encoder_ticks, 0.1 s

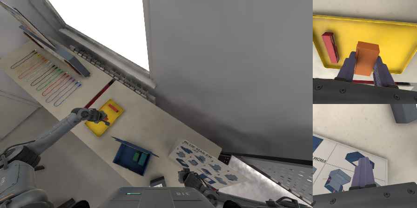R joints -20 54 -76 131 31 -73 52, 39 -177 156, 0 0 -100, 0 100 0, 0. L joints 29 57 -62 82 -48 -36 140, 427 446 105, 17 17 -97, -71 70 0, 38. Torso joints 710. Base. Head 0 69. Camera 216 0 967, 36 0 -93, 0 -100 0
1817,2659,1187,3540,2395,1216,2641,0,2375,2700,1341,2983,1507,1644,3639,38,710,0,0,2048,2048,2830

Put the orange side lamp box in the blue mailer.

1818,2658,1185,3539,2397,1216,2641,0,2319,2782,1329,3119,1545,1633,3612,29,710,0,0,2048,2047,2830
